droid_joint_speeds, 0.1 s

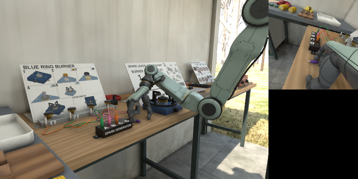R joints 22 15 105 46 -113 -38, 524 -17 871, -24 25 -94, 73 69 0, 40, tips 20 15 140, 20 96 141, 8 52 89, -13 49 80. Torso joints 608. Camera 381 761 1152, 22 -96 -17, -97 -22 0

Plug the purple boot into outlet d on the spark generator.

[0.00, 0.00, 0.00, 0.00, 0.00, 0.00, 0.65, 0.000, 0.000, 0.000, 0.000, 0.000, 0.000, 0.000, 0.000, 0.000, 0.000, 0.000, 0.000, 0.000]
